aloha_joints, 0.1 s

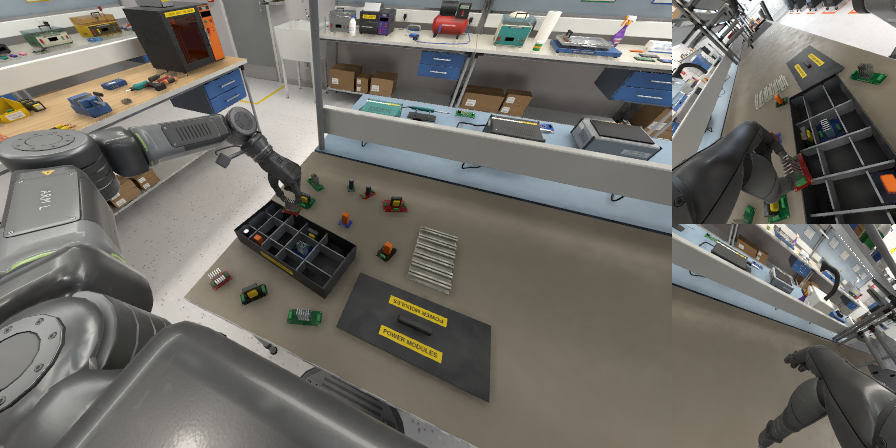R joints 137 84 -107 120 -105 95 -121, 381 -423 1174, 0 0 -100, 88 -48 0, 96, tips 15 -12 123, 21 106 124, 4 106 125, -13 107 122, -28 104 102. L joints 95 66 -105 82 131 -69 -80, 449 346 972, 0 -2 -100, -9 100 -2, 12, tips 14 -29 124, 15 -66 125, 7 -45 62, -10 -42 56, -22 -42 51. Torso joints 335. Base. Head 23 49. Camera 69 31 1423, 59 26 -76, 40 -92 -1
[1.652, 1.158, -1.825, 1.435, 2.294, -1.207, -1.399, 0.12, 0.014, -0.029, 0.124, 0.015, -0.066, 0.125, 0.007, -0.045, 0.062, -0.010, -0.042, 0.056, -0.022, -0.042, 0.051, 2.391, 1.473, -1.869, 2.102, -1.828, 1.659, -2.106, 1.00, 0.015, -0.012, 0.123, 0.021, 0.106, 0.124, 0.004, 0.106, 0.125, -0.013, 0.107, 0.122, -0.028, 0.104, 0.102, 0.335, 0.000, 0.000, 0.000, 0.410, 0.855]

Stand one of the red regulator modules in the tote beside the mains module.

[1.620, 1.103, -1.799, 1.410, 2.301, -1.330, -1.561, 0.00, 0.015, -0.042, 0.120, 0.017, -0.053, 0.122, 0.007, -0.045, 0.062, -0.010, -0.043, 0.056, -0.021, -0.041, 0.052, 2.391, 1.473, -1.869, 2.103, -1.828, 1.659, -2.105, 1.00, 0.015, -0.012, 0.123, 0.021, 0.106, 0.124, 0.004, 0.106, 0.125, -0.013, 0.107, 0.122, -0.028, 0.104, 0.102, 0.335, 0.000, 0.000, 0.000, 0.409, 0.854]
